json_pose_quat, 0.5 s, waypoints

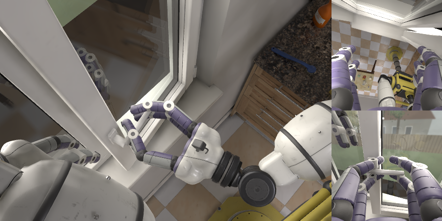R 618 304 1526, 90 44 0, 44 -90 6, 15, tips 29 -20 234, 29 21 235, -29 20 234, -29 -21 234. L 552 552 1607, 0 0 -100, 42 -91 0, 202, tips 29 117 235, 29 -117 234, -29 -117 234, -29 117 234. Camera 350 366 2254, 32 -18 -93, -57 -82 -3
{"right": {"position": [0.618, 0.304, 1.526], "rotation": [0.140, -0.685, -0.179, -0.693], "gripper": 0.015, "thumb": [0.029, -0.020, 0.234], "index": [0.029, 0.021, 0.235], "middle": [-0.029, 0.020, 0.234], "ring": [-0.029, -0.021, 0.234]}, "left": {"position": [0.552, 0.552, 1.607], "rotation": [0.001, -0.977, -0.213, 0.000], "gripper": 0.202, "thumb": [0.029, 0.117, 0.235], "index": [0.029, -0.117, 0.234], "middle": [-0.029, -0.117, 0.234], "ring": [-0.029, 0.117, 0.234]}}

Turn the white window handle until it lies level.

{"right": {"position": [0.664, 0.322, 1.536], "rotation": [0.090, -0.685, -0.172, -0.702], "thumb": [0.029, -0.021, 0.234], "index": [0.029, 0.020, 0.235], "middle": [-0.029, 0.026, 0.235]}, "left": {"position": [0.550, 0.551, 1.609], "rotation": [0.000, -0.977, -0.213, -0.001]}}
